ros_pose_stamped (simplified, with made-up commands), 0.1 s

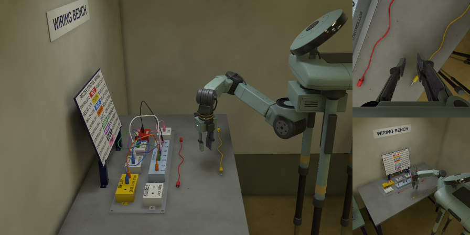R 604 60 92, 1 -15 -99, -87 -49 6, 28. Base. Camera 634 1673 877, 6 -93 -37, -100 -5 -3
pose: {position: {x: 0.6045, y: 0.0597, z: 0.0925}, orientation: {x: 0.863, y: -0.501, z: 0.042, w: 0.059}}
gripper: {position: 0.0279}
base: {forward: 0.0000, left: 0.0000, turn_left: 0.000}

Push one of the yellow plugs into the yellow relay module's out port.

pose: {position: {x: 0.5829, y: 0.0782, z: 0.0913}, orientation: {x: 0.812, y: -0.582, z: -0.041, w: 0.016}}
base: {forward: 0.0001, left: -0.0001, turn_left: 0.000}
